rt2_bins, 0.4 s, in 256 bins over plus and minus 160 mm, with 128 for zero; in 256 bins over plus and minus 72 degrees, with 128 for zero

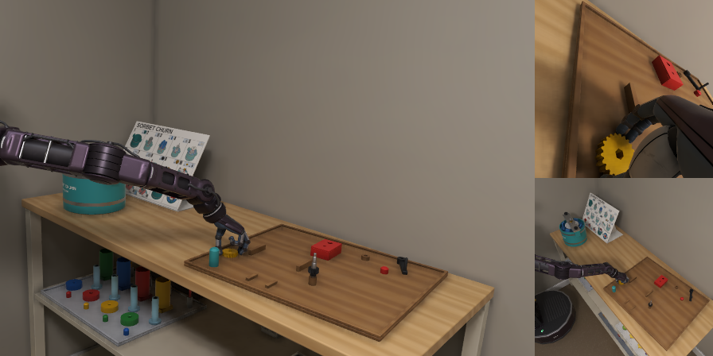R 623 -449 21, 0 0 -100, 93 -38 0, 44, tips 12 11 104, 20 68 105, 5 68 105, -8 34 55, -18 33 50. Base. Camera -224 -1504 547, 66 72 -22, 75 -66 7

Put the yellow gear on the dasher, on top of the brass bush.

0 128 128 128 128 128 128 155 128 132 128 128 122 128 128 122 128 128 128 128 128 128 128 128 128 128
